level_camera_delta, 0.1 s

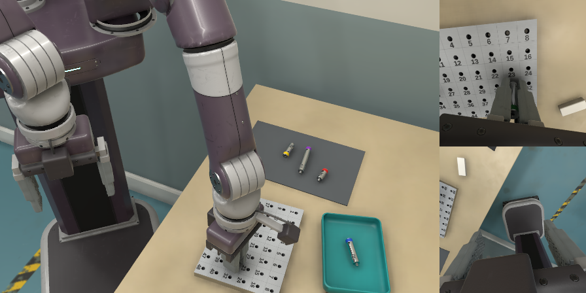R -222 514 436, 0 100 0, -96 0 -29, 94. L 19 691 430, 0 100 0, -59 0 -80, 12. Camera 722, -1 70 72, 100 1 0

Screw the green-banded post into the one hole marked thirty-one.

R500500500500500500500 L500501500500500500515
